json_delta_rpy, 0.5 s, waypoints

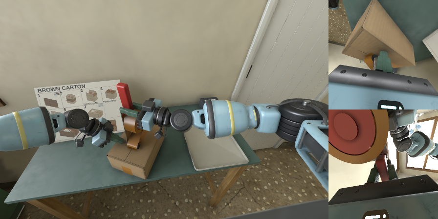R 506 69 312, 47 88 1, -88 47 -7, 22. L 512 126 120, 7 -58 -81, 99 11 1, 0. Base. Head -9 40. Camera 110 -13 621, 76 -11 -64, -15 -99 0

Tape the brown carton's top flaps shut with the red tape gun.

{"right": {"position": {"x": -48.7, "y": 27.4, "z": -2.7}, "rotation": {"roll": -1.0, "pitch": -1.8, "yaw": -0.2}, "grip": 0.00}, "left": {"position": {"x": 0.8, "y": 0.0, "z": -7.4}, "rotation": {"roll": 0.4, "pitch": 0.2, "yaw": 0.1}}, "base": {"forward": 1.0, "left": 0.4, "turn_left": 0.0}, "head": {"pan": 0.4, "tilt": 0.1}}
